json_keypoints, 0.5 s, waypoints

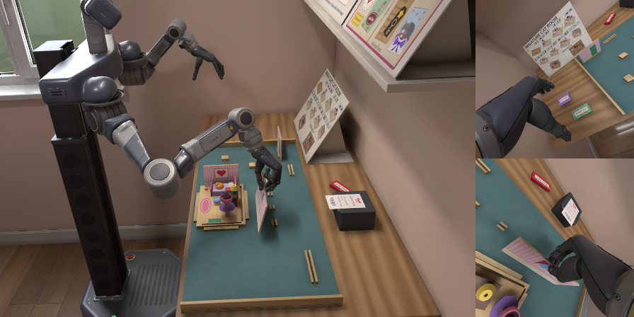R 560 -289 938, -23 -25 -94, 97 -3 -22, 0, tips 15 38 124, 24 53 126, 6 54 125, -10 43 56, -22 42 51. L 367 367 1090, 0 0 -100, -100 0 0, 96, tips 15 12 123, 21 -106 124, 4 -106 125, -13 -107 122, -28 -104 102. Base. Camera 479 -1437 1697, 0 87 -49, 100 -2 -4
{"right": {"points": [586.9, -259.4, 1051.6, 550.2, -288.6, 940.7, 569.6, -289.3, 936.3], "thumb": [14.7, 38.5, 123.9], "index": [23.5, 53.2, 125.6], "middle": [5.9, 53.7, 124.9], "ring": [-10.0, 43.5, 55.6], "little": [-22.1, 42.2, 50.8]}, "left": {"points": [367.5, 367.5, 1210.4, 309.1, 367.4, 1090.6, 425.1, 367.4, 1090.3], "thumb": [15.1, 12.0, 123.1], "index": [21.1, -105.7, 124.2], "middle": [4.0, -106.2, 125.3], "ring": [-12.5, -106.9, 121.5], "little": [-28.1, -104.4, 102.2]}, "base": [0.0, 0.0, 0.000]}

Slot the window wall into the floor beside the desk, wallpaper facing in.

{"right": {"points": [555.4, -173.5, 1047.8, 509.1, -203.9, 940.9, 528.2, -204.8, 934.7], "thumb": [16.9, 54.6, 117.7], "index": [21.2, 43.9, 122.0], "middle": [5.4, 46.5, 121.3], "ring": [-10.1, 43.7, 55.5], "little": [-21.7, 42.2, 50.7]}, "left": {"points": [367.4, 368.1, 1210.4, 309.2, 368.0, 1090.5, 425.2, 368.0, 1090.3]}, "base": [-0.1, 0.1, 0.000]}
